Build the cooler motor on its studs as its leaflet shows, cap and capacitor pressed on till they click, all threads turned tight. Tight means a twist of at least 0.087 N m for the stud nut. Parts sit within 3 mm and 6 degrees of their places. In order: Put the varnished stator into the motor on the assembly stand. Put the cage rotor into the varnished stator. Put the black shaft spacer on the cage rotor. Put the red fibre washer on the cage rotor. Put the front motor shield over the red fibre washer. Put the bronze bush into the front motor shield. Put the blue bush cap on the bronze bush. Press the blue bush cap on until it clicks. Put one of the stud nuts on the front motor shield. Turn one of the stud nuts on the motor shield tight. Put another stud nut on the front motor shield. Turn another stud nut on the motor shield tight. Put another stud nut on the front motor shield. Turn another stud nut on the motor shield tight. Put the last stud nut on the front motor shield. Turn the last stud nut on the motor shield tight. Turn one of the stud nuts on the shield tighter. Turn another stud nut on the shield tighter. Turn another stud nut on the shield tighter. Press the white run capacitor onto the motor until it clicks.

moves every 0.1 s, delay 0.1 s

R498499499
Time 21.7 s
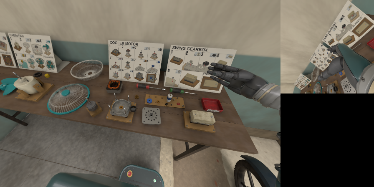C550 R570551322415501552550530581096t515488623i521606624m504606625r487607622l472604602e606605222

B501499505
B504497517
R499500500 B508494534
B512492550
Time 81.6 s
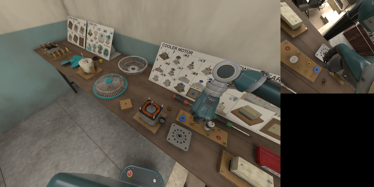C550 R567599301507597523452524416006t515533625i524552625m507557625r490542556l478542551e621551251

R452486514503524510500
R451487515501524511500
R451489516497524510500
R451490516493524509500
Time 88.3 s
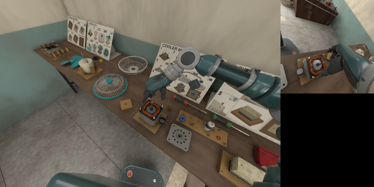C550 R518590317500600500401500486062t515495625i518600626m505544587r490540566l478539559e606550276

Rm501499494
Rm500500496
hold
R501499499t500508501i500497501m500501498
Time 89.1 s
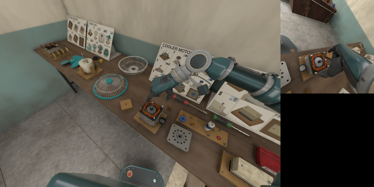C550 R525588315500600509400501492052t515503624i515596626m506544574r490540566l478539559e611550270

R550502478513510501500t501510484i500489489e532501427
R550504480510510500500t501509489i501488484
R548506481506510499500t501511495i501489488
R548508482503510498500t501509498i501490493
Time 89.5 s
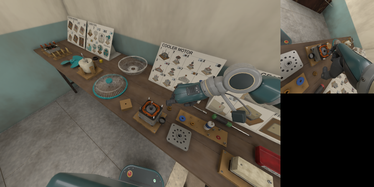C550 R544588308501597525400500505032t516515608i515581614m506544574r490540566l478539559e623550241

R548510482500511498500t501505499i501496498
R548511482499511497500i501496499
R547514482498510497500
R547517483497510497500i500498500
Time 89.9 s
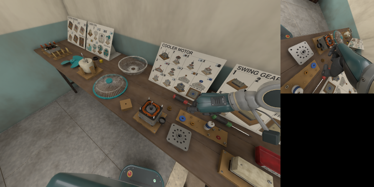C550 R568593299509596527403503522019t517523606i517572607m506544574r490540566l478539559e626551216

R546521484497510497500t500498500
R544524484497510497500t500501499i500497499m500500499r500500498l500500499
R541528484497509497500t500501500i500499500m500500501r500500499l501500500
R539531486498508498500i500498500m500500499e494499478
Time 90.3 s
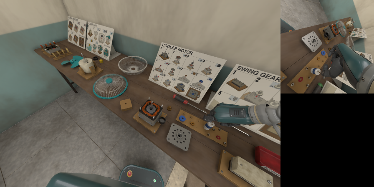C550 R588603292515597520407507536018t517523606i517569607m506544574r490540565l478539559e623550200

R536537487499507499500i500501501m500500501r500500501l500500501e495500483
R531539489500505500500e497501488
R524535491501504500500
R517527493501503500500
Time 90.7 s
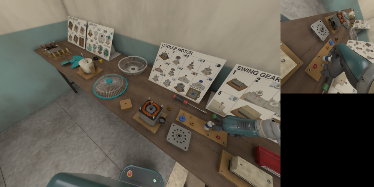C550 R603619287517597518410508544017t517524606i517569608m506544575r490540566l478539560e621550193

R511518495
R506510497500501499500
hold
hold
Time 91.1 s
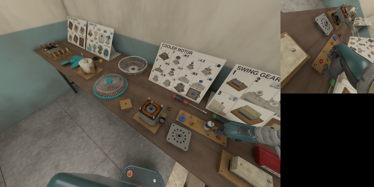C550 R607626285518597518412508546017t517524606i517570608m506544575r490540566l478539560e620550192

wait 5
R499499500
hold
hold
R498499500
hold
hold
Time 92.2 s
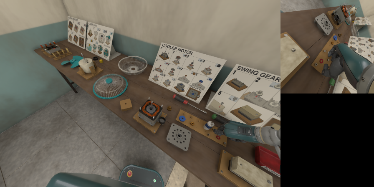C550 R607626285518597518412508546017t517524606i517570608m506544575r490540566l478539560e620550192

R502514504491500509500
R504527508483500517500
R503529508486500514500
R500521504494500507500
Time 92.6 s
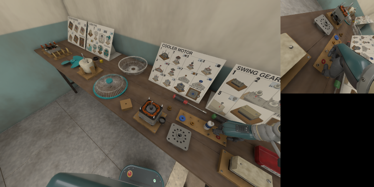C550 R608631286506600506411503545017t517524606i517570608m506544575r490540566l478539560e623552202

R498512499498500502500
R498505498
hold
R499502499
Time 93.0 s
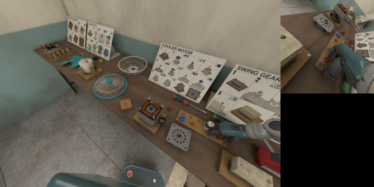C550 R608637287500600500411500545017t517524606i517569607m506544575r490540566l478539560e624553207

hold
Ri499501501
Rt500499501
hold
hold
Rt501499501
Ri500502502
hold
hold
R499503499
Ri499503502
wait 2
Rt501505501i500496501
hold
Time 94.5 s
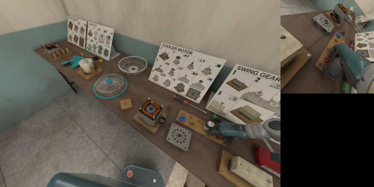C550 R608637287500600500411500545017t517524606i517569607m506544575r490540566l478539560e625553208

Rt501505500i501495500
R499504499i500495500
Ri500495500
Ri500496501
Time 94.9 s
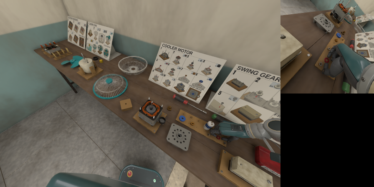C550 R608638287500600500411500545011t517528606i518564607m506544575r490540566l478539560e625553208

Rt500503501i500496501
R499503499t500504501i500496501
Rt500504500i501496500
Rt500501500i500500501
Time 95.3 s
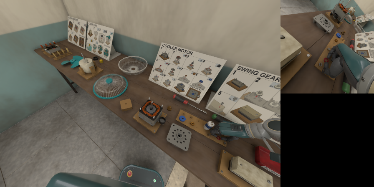C550 R608638287500600500411500545007t518530606i518560607m506544575r490540566l478539560e625553208

Rt500502499i500498499m500500498r500500499l501500499
Rt500503498i500496498m500500497r500500497l501500497
Rm500500497
Rt500502499m500500497r500500497l501500497
Rm500500497r500500497l501501497
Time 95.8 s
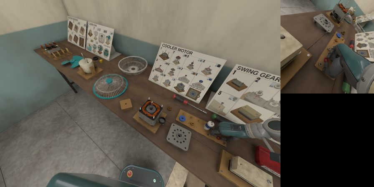C550 R608638287500600500411500545006t518531606i518561607m506544572r490540564l479539557e625553208

hold
Rm500500497r500500497l500501498
R499498499
R499489499m500500497r500501498l500501498
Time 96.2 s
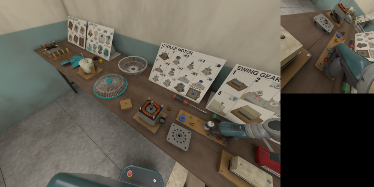C550 R608638287500600500411500545006t518531606i518561607m506544569r490540560l479540554e625553208

R498473500m500500497
R496457500501500499500r500501499l500501499
R487450502503500498500m500501498r500501499
R475454505506500496500
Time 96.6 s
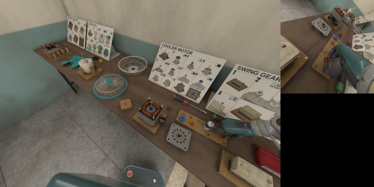C550 R607627287500600500411500545006t518531607i518561608m506544565r490541559l479541552e624552203

R463461509509500495500
R456468512511500495500
R453473513511500495500
R452477514510500497500
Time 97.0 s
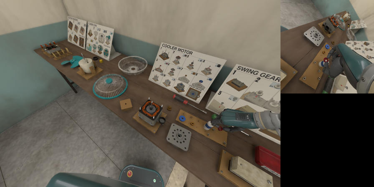C550 R594610292507599512411501546006t518531607i518561608m506545564r490542558l479541552e622550199

R451479515509499499500
R450482515507499501500
R449485516504500502500
R449487516502500504500
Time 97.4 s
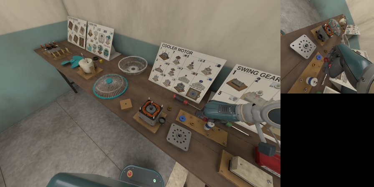C550 R574601299510596525411497545006t518531607i518561608m506545564r490542558l479541552e624551205

R449488517501499505500
R448490517500499505500e501500550
R448491517497500504500e497497557
R448492517493500503500e491496564
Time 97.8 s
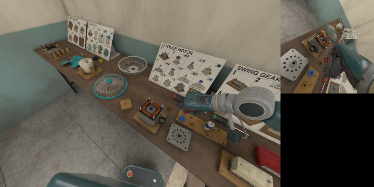C550 R552596307504596526411491544006t518531607i518561608m506545564r490542558l479541552e626553225

R448494518490500502500e484498568
R447495519487500501500e477496570
R452497517487500501500e473494562
R461499514489500501500
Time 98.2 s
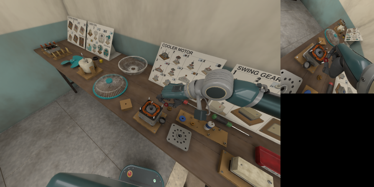C550 R530593314501599512411495545006t518531607i518561608m506545564r490542558l479541552e619550254

R475501508493500500500
R487504503496500500500
R495505501
R498503500
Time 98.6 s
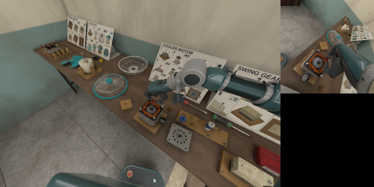C550 R519594318500600500411500546006t518531607i518561608m506545564r490542558l479541552e612549268

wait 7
R499500499
hold
hold
R497504500
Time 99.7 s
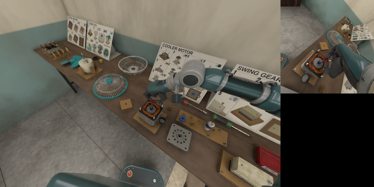C550 R519595319500600500411500546006t518531607i518561608m506545564r490542558l479541552e611550269

R496509502
R497513501
R498515500
R500522499
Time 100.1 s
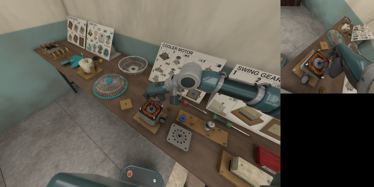C550 R518598319500600500411500546006t518531607i518560606m506545564r490542558l479541552e611551270

R499528499
R499523499t500503499i500498500r499501499
R499519499i500498500
R499512499i500498500
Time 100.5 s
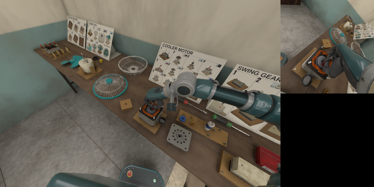C550 R518608319500600500411500545001t518534605i519557606m506545564r490542558l479541552e611556270

R499506499t500502500i500497500
hold
Rt500502500
Ri500496499
hold
Ri500497499
Rt500501500i500499500
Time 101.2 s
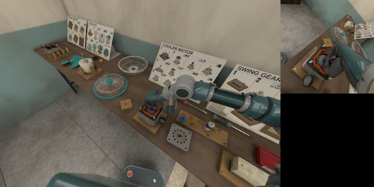C550 R518611319500600500411500546000t518536605i519556608m506545564r490542557l479541552e611558270

Rt500499500i500501500
Rt500498500i500502500
Rt500497500i500502499
Rt500497500i500502500
Rt500494501i499507500m500500502r500499501l500500501
Rt499492502i498512500m500499505r500498504l500500503
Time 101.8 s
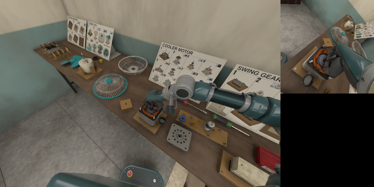C550 R518611319500600500411500546004t518533605i518559607m506545564r490542557l479541552e611558269

Ri499510500m500500506r500499504
Rt500497500i500504500m500500506l501498505
Rt500499499m500500505r500500502
Ri500499500m500499504r500500502
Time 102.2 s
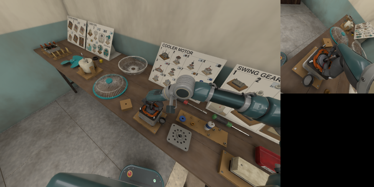C550 R518611319500600500411500546016t517526607i517569607m506544571r490541562l479540557e610558269

Rr500500502l500500502
Rr500500502
R499499499r500500502l500500501
R499493499e500494500
R499485499r500499501e502489499
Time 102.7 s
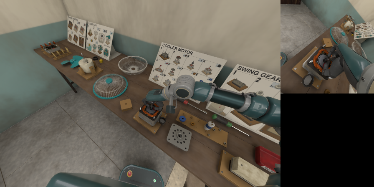C550 R518611319500600500411500545015t517526606i517569607m506543574r490541565l478539559e610558269

R499470499
R499459499
R499460499
R499470499
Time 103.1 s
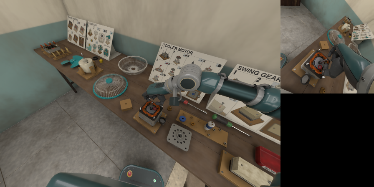C550 R518597319500600500411500546015t517526606i517569607m506543574r490540566l478539559e611552269

R499481500
R499489500
R499495499
R498498499
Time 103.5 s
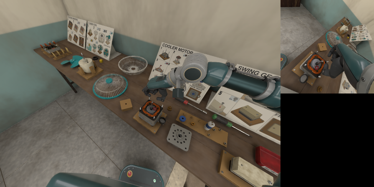C550 R518590319500600500411500546015t517526606i517569607m506543574r490540566l478539559e611548270

hold
hold
R500501499500509500500t500502500i500498500
R502502498500518500500t500501500i500499500
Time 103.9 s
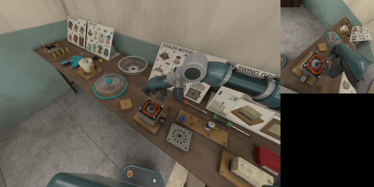C550 R518589319500600500412500547015t517526606i517569607m506543574r490540566l478539559e610548270

R503502497500526499500t500504499i500497499m500500497r500501498l501500498
R504503497500531499500t500500501i500500501m499500500r500500501l501500500e501490497
R504503498500533500500t500501500i500498500m500500499r500501500
R504503498500533500500t500500501i500499501m500500502r500500501l500500501
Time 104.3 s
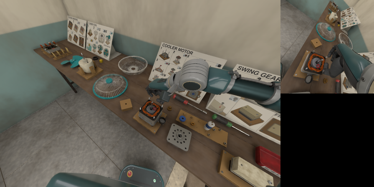C550 R520591319500600500437500577012t517528606i517567608m506543573r490540565l479539559e611545268

R504503498500533499500t500501499i500498499m500500501
R503505498500533499500t501503499i501496499m500500498r500500498l500500498
R503510498500530500500t501500500i500499500m500500501r500500501l500500501
R502516498500526500500t500500501r500500501l500500501
